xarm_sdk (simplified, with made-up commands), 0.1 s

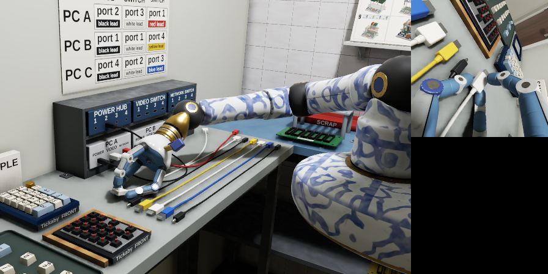R 513 281 22, 1 88 -47, 87 22 44, 23, tips 0 -19 146, 18 10 145, -15 10 147. Base. Camera -35 862 383, 50 -82 -29, -84 -54 6
arm.set_servo_cartesian([512.7, 281.2, 22.0, 136.6, -50.0, 140.3])
arm.set_gripper_position(137)
arm.move_thumb(0.0, -19.4, 146.1)
arm.move_index(18.4, 10.3, 145.4)
arm.move_middle(-15.0, 9.8, 146.7)
base.move(0.0, 0.0, 0.0)

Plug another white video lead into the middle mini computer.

arm.set_servo_cartesian([512.7, 281.2, 21.7, 136.8, -49.9, 140.3])
arm.set_gripper_position(69)
arm.move_thumb(0.0, -12.4, 144.1)
arm.move_index(12.4, 7.3, 143.4)
arm.move_middle(-7.0, 3.8, 142.7)
